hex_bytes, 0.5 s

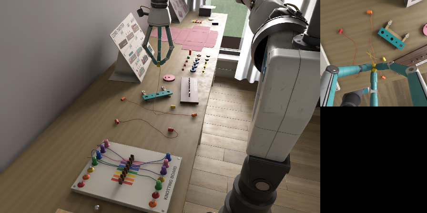R -4 406 849, -1 100 0, 89 1 46, 8, tips 0 -10 198, 9 6 198, -9 5 198. Base. Camera 645, 0 59 81, 100 -1 0

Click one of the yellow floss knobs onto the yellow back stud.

77EA493858127F5569F9F800800800800800800800800800800800800
